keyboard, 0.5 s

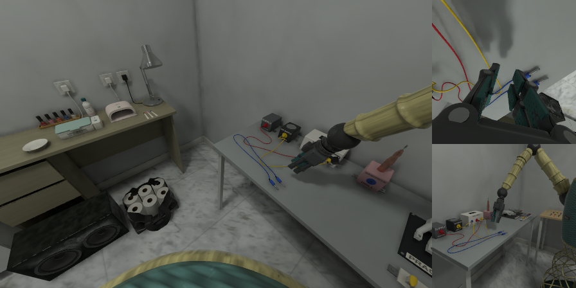R 361 516 458, -22 93 29, -64 8 -76, 28. Base. Camera 605, 0 65 76, 100 0 0

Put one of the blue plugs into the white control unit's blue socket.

> a52 f18 s1 k14 e25 l4
